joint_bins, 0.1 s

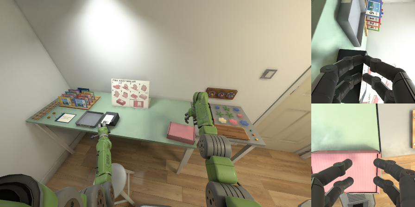R joints 4 29 51 20 141 115 -121, 667 -244 154, 10 -2 -100, -20 -98 0, 36, tips 19 -26 147, 18 26 147, -18 26 147, -18 -26 147. L joints 27 17 -12 76 115 3 64, 651 495 76, 86 48 -18, 16 9 98, 0, tips 18 6 146, 18 -7 146, -18 -7 147, -18 6 147. Torso joints 747. Base. Camera 119 6 802, 75 5 -66, 6 -100 0

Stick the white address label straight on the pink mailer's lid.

128 128 128 128 128 128 128 73 128 128 128 128 128 128 128 128 128 128 128 128 128 121 136 129 159 130 96 0 128 128 128 128 128 128 128 128 128 128 128 128 128 128 128 128
